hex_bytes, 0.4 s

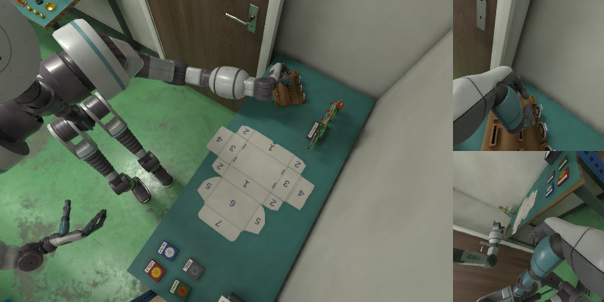R -595 1098 143, 25 3 97, 93 26 -25, 119, tips 21 -14 152, 30 130 154, 6 130 155. L 321 1111 801, 77 62 15, 21 -2 -98, 6, tips 24 -39 133, 26 -77 135, 9 -54 93. Base. Camera 1183, 0 94 34, 100 0 0

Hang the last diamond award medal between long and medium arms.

80080080080080080000080080080080080080080080080085080793E8037FF831F34800800800800800800800800800800800800
